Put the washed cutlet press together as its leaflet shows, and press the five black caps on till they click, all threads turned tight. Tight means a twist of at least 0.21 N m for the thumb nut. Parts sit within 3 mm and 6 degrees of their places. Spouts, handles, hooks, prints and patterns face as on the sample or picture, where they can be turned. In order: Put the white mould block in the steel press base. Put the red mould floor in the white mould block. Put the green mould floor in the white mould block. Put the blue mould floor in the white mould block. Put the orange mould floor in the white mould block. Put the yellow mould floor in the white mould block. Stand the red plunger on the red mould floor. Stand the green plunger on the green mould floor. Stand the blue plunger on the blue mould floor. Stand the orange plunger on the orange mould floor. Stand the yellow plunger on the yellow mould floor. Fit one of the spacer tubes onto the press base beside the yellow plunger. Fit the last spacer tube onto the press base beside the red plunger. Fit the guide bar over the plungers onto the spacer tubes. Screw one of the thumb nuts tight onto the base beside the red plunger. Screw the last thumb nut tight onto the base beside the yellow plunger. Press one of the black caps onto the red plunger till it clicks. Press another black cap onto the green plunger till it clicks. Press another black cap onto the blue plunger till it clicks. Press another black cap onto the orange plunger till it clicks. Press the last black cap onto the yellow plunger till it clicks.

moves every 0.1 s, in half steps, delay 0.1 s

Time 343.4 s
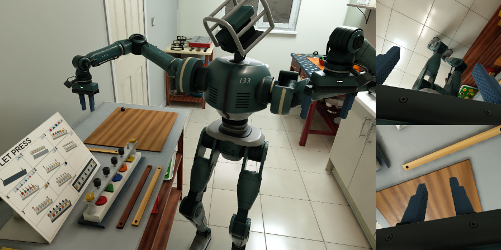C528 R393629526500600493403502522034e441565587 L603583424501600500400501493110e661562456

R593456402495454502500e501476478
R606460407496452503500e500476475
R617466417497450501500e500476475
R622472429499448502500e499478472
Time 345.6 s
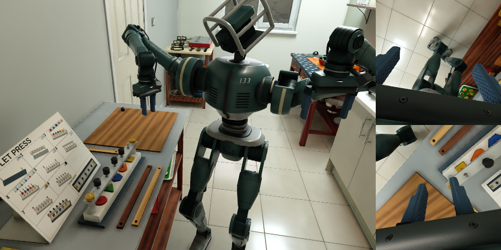C528 R463617497500600499434499425034e440553569 L603583424500600500400500493110e661562456

R454490498495518504500e507500520
R441486500493522505500e506504526
R430482503491526504500e505510532
R417482510491532504500e506512535
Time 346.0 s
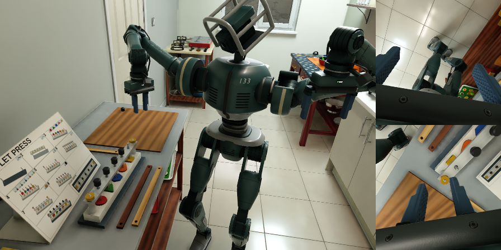C528 R453614497497600495424494435034e441554575 L603583424500600500400500493110e661562456

R409484517491536504500e507516538
R403484525491538504500e506518540
R397488535492540502500e506524540
R394494545493542501500e504528539
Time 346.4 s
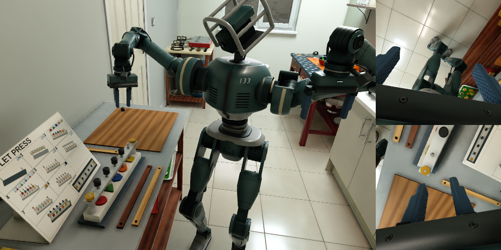C528 R432610501492599489410489459034e443559583 L603583424500600500400500493110e661562456

R394502554493542501500e504532539
R396508562496542500500e503534536
R404518569496542498500e502540530
R411528573497542496500e501542528
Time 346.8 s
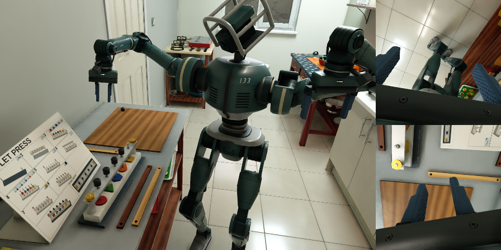C528 R410611514490599487401488490034e443567591 L603583424500600500400500493110e661562456

R417536574500540496500e498544524
R426542574501538494500e499540520
R436546572504534493500e497540514
R445550568506530494500e494540508
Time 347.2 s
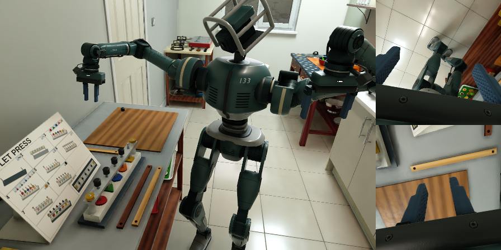C528 R393619530491599488402493520034e443576596 L603583424500600500400500493110e661562456

R454550560506528492500e494536503
R462548554506526492500e493536501
R469546549506522492500e494530499
R476542541507518495500e493522496
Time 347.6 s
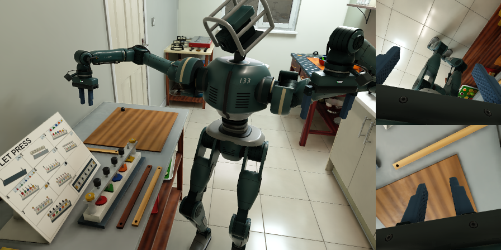C528 R383630543496600494408498539034e441584596 L603583424500600500400500493110e661562456

R481536535507516495500e496520498
R485528528506514497500e496518498
R490524522504510497500e496512498
R493516517504506497500e498512499
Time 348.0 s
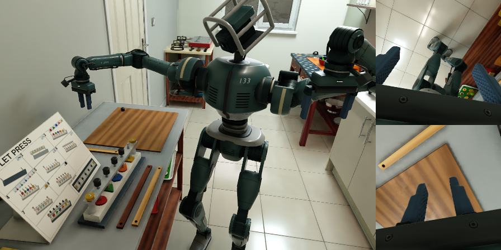C528 R380637550499600499413500549034e440587595 L603583424500600500400500493110e661562456

R496510512503504499500
hold
hold
R500500504
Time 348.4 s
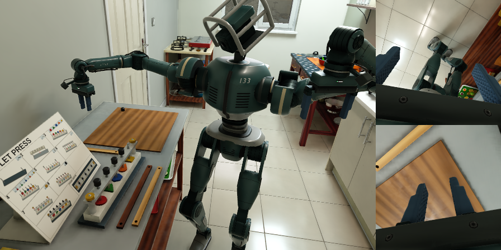C528 R379639552500600500414500552034e440588595 L603583424500600500400500493110e661562456

R503504520501506498500
R510510541501514498506
R516516568500520500500
R519522587500526500500
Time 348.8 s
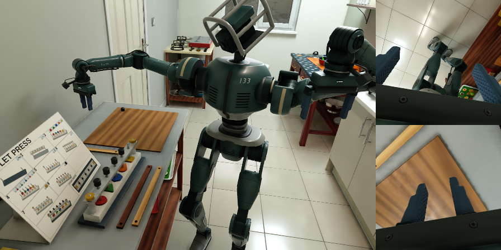C528 R380641559500600500418500557040e444586600 L603583424500600500400501493110e661562456

R521524600500530500500
R522524603500530500500e550492547
R522524603500532500500
R522526603500532500500
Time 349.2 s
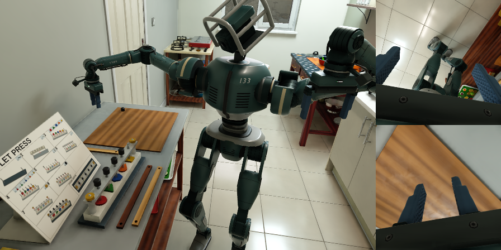C528 R385646580500600500433500574040e455583610 L603583424500600500400500493110e661562456

R523524605502530501500
R523524605502530501500e539500528
R523524605500532500500e534510525
R522526603500532500500
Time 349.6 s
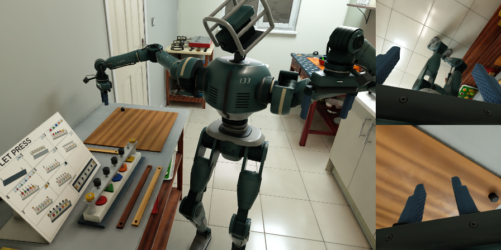C528 R390652603500600500452500588040e464583616 L603583424500600500400500493110e661562456

R522526603500530500500
R522526603500530500500
R522530603502532501500
R521534600503530499500e510528507
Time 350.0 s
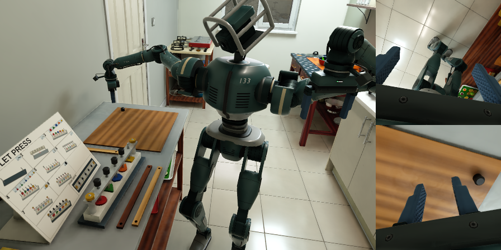C528 R396658625500600500474500597040e468585619 L603583424500600500400500493110e661562456

R521540593501530498500
R516548579500528500500
R510546553502520501500
R504538527502510501500
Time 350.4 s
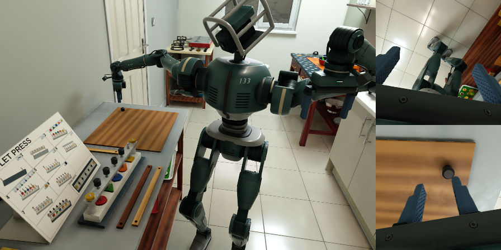C528 R400667644500600500496500600040e467593620 L603583424500600500400500493110e661562456

R502522510
hold
R500500500
hold
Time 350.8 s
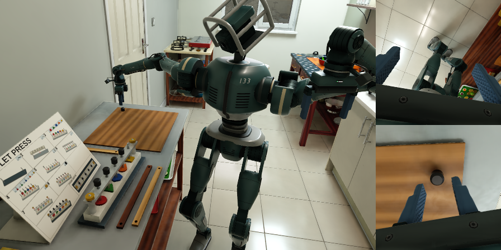C528 R400672646500600500498500600040e467595619 L603583424500600500400500493110e661562456

R500502500
R502512496
R505524496
R504536497500502500500
R501540498
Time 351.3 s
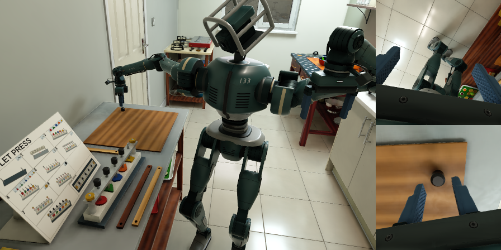C528 R401675646500600500498500600040e467597619 L603583424500600500400500493110e661562456

R498534499
R499522502
R500512500
hold
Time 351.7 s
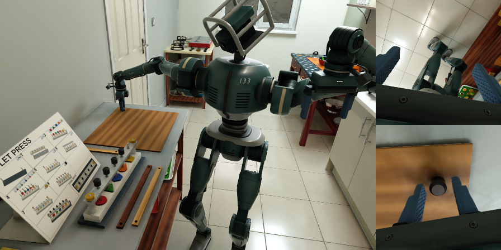C528 R401682646500600500499500600040e465601618 L603583424500600500400500493110e661562456

hold
R500498500500500500460
R500500500
hold
